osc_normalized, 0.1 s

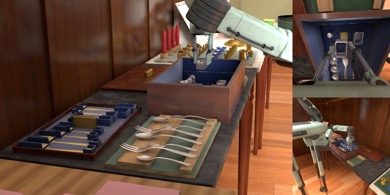R 547 -119 903, 1 1 -100, -100 5 -1, 33. Base. Camera 265 1359 1197, 31 -91 -28, -95 -31 -2

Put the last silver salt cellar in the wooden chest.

[-0.017, -0.011, -0.111, -0.002, -0.004, 0.017, 0.54, 0.000, 0.000, 0.000]
